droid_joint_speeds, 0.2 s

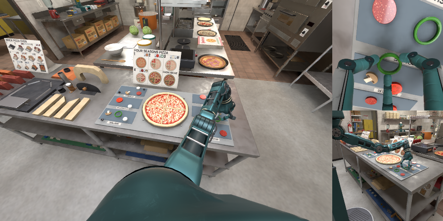R joints 45 60 44 -40 -95 -105, 443 -464 54, 0 0 -100, 60 80 0, 48, tips 0 -28 152, 31 18 152, -29 17 152. Torso joints 626. Base. Head -14 50. Camera 104 -19 656, 62 -16 -77, -25 -97 0

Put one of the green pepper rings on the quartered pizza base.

[0.00, 0.03, 0.06, -0.01, -0.07, -0.06, 0.77, 0.000, 0.000, 0.000, 0.000, 0.000, 0.000, 0.000, 0.000, 0.000, 0.000, 0.000, 0.000, 0.00, 0.00, 0.00]
